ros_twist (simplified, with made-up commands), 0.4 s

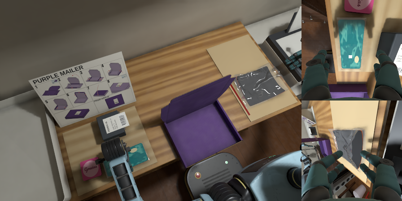R 482 -448 111, 0 73 -68, 0 -68 -73, 40, tips 19 -28 131, 19 28 131, -19 28 131, -19 -28 131. L 371 535 116, 0 0 -100, 100 0 0, 112, tips 19 66 131, 19 -66 132, -19 -66 131, -19 66 131. Base. Camera 227 455 1030, 35 -14 -93, -38 -92 0

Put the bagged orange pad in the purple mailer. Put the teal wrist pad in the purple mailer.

right_twist: {linear: {x: 0.002, y: 0.077, z: -0.067}, angular: {x: 0.05, y: 0.01, z: 0.00}}
right_gripper: {position: 0.036}
right_thumb: {thumb_x: 0.000, thumb_y: 0.006, thumb_z: -0.001}
right_index: {index_x: 0.000, index_y: -0.009, index_z: -0.003}
right_middle: {middle_x: 0.000, middle_y: -0.011, middle_z: -0.002}
right_ring: {ring_x: 0.000, ring_y: 0.010, ring_z: -0.002}
left_twist: {linear: {x: -0.004, y: -0.005, z: -0.176}, angular: {x: -0.01, y: -0.01, z: -0.02}}
left_gripper: {position: 0.111}
left_thumb: {thumb_x: 0.000, thumb_y: 0.000, thumb_z: 0.000}
left_index: {index_x: 0.000, index_y: 0.000, index_z: 0.000}
left_middle: {middle_x: 0.000, middle_y: 0.000, middle_z: 0.000}
left_ring: {ring_x: 0.000, ring_y: 0.000, ring_z: 0.000}
cmd_vel: {linear: {x: 0.000, y: 0.000}, angular: {z: 0.000}}
